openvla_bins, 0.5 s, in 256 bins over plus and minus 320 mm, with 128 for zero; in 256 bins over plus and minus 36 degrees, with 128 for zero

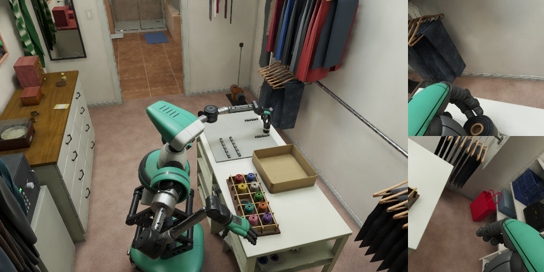R 136 398 1151, 0 80 60, 100 1 -1, 96, tips 15 -12 123, 21 106 124, 4 106 125, -13 107 122, -28 104 102. L 469 -85 2145, 20 86 47, -59 49 -65, 39, tips 15 -19 124, 24 -72 125, 7 -73 125, -10 -41 65, -21 -39 59. Base. Camera 1293, 0 -80 -60

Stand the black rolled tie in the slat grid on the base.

128 128 128 128 128 128 255 128 128 128 128 128 128 128 128 128 128 128 128 128 128 128 128 115 117 128 133 132 87 128 128 128 128 128 128 128 128 128 128 128 127 128 128 127 128 128 128
